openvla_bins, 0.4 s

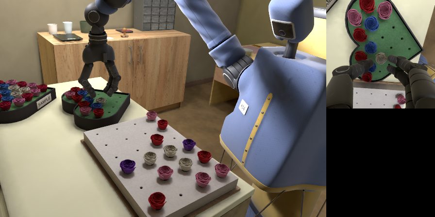R -228 -64 942, -6 89 45, 79 -23 56, 36, tips 0 -30 177, 15 28 178, -15 28 178. Base. Camera 1256, 8 -89 -44

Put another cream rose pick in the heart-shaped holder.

160 134 75 129 120 125 60 128 128 128 128 128 128 128 128 128 128 128 128
